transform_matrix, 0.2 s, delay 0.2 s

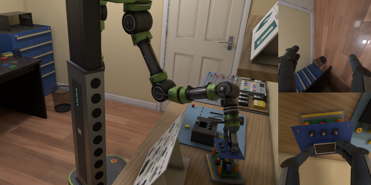R 151 -821 982, 13 -10 -99, 65 76 1, 50, tips 0 -32 145, 12 34 146, -12 34 146. L 217 647 768, 54 41 -74, -62 -40 -67, 126, tips 0 75 145, 12 -74 147, -12 -74 147. Base. Camera -723 -1295 1620, 56 72 -41, 80 -60 3
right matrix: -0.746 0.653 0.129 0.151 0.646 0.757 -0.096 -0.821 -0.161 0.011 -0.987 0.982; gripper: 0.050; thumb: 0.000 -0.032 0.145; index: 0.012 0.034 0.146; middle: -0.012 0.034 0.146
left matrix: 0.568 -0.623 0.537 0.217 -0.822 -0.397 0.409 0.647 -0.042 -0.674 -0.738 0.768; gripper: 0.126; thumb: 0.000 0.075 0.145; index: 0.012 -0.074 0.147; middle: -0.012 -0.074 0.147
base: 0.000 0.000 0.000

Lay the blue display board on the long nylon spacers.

right matrix: -0.747 0.655 0.119 0.149 0.648 0.756 -0.096 -0.821 -0.153 0.006 -0.988 0.972; gripper: 0.035; thumb: 0.000 -0.002 0.134; index: 0.012 0.012 0.140; middle: -0.012 0.006 0.138
left matrix: 0.569 -0.624 0.536 0.217 -0.822 -0.398 0.408 0.647 -0.041 -0.673 -0.739 0.767
